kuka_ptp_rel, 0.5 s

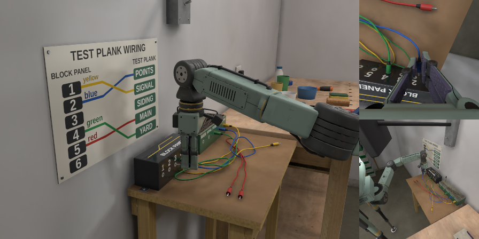R joints -63 105 81 81 -103 -101 -34, 755 205 936, 0 0 -100, -24 97 0, 10. Torso joints 588. Base. Camera 409 970 1304, 43 -86 -28, -90 -44 0

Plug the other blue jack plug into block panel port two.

PTP_REL {A1 1.10, A2 -2.29, A3 0.80, A4 -0.88, A5 2.63, A6 1.28, A7 10.14}
GRIP(0.5)
